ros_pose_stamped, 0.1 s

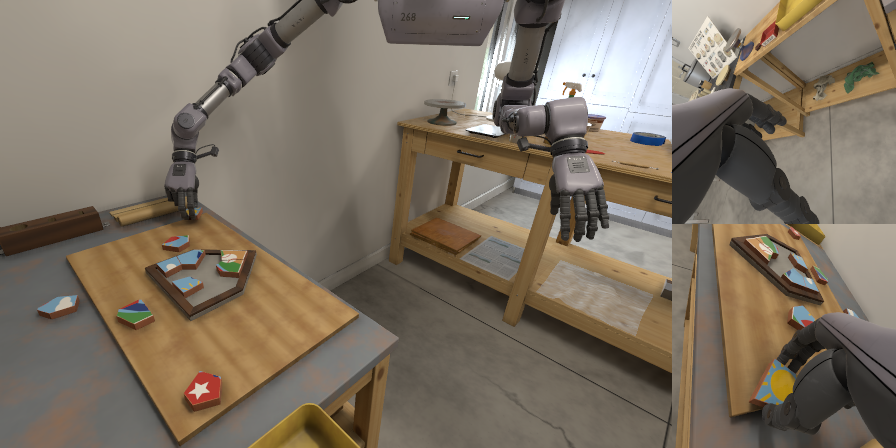R 286 -606 39, 0 0 -100, 93 37 0, 45, tips 15 18 124, 23 78 125, 5 77 125, -11 40 61, -27 38 56. L 306 321 161, -2 19 -98, -100 -2 1, 96, tips 15 12 123, 26 -105 124, 5 -106 125, -16 -106 122, -40 -102 103. Base. Camera 1076 25 485, -86 -22 -46, -26 96 3
right_pose: {position: {x: 0.2855, y: -0.6064, z: 0.0390}, orientation: {x: -0.560, y: -0.829, z: -0.001, w: 0.000}}
right_gripper: {position: 0.0450}
right_thumb: {thumb_x: 0.0149, thumb_y: 0.0175, thumb_z: 0.1243}
right_index: {index_x: 0.0233, index_y: 0.0778, index_z: 0.1255}
right_middle: {middle_x: 0.0050, middle_y: 0.0773, middle_z: 0.1254}
right_ring: {ring_x: -0.0114, ring_y: 0.0398, ring_z: 0.0612}
right_little: {little_x: -0.0272, little_y: 0.0379, little_z: 0.0559}
left_pose: {position: {x: 0.3061, y: 0.3211, z: 0.1609}, orientation: {x: -0.711, y: 0.696, z: 0.073, w: 0.063}}
left_gripper: {position: 0.0960}
left_thumb: {thumb_x: 0.0150, thumb_y: 0.0120, thumb_z: 0.1231}
left_index: {index_x: 0.0259, index_y: -0.1054, index_z: 0.1244}
left_middle: {middle_x: 0.0050, middle_y: -0.1062, middle_z: 0.1253}
left_ring: {ring_x: -0.0161, ring_y: -0.1063, ring_z: 0.1217}
left_little: {little_x: -0.0397, little_y: -0.1020, little_z: 0.1032}
base: {forward: 0.0000, left: 0.0000, turn_left: 0.000}

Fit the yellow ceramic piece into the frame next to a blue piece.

right_pose: {position: {x: 0.2901, y: -0.6035, z: 0.0590}, orientation: {x: -0.563, y: -0.826, z: -0.001, w: 0.000}}
right_gripper: {position: 0.0303}
right_thumb: {thumb_x: 0.0159, thumb_y: 0.0292, thumb_z: 0.1225}
right_index: {index_x: 0.0223, index_y: 0.0704, index_z: 0.1248}
right_middle: {middle_x: 0.0050, middle_y: 0.0709, middle_z: 0.1244}
right_ring: {ring_x: -0.0114, ring_y: 0.0399, ring_z: 0.0582}
right_little: {little_x: -0.0272, little_y: 0.0380, little_z: 0.0544}
left_pose: {position: {x: 0.3061, y: 0.3209, z: 0.1608}, orientation: {x: -0.711, y: 0.696, z: 0.073, w: 0.063}}
base: {forward: 0.0001, left: 0.0000, turn_left: 0.000}
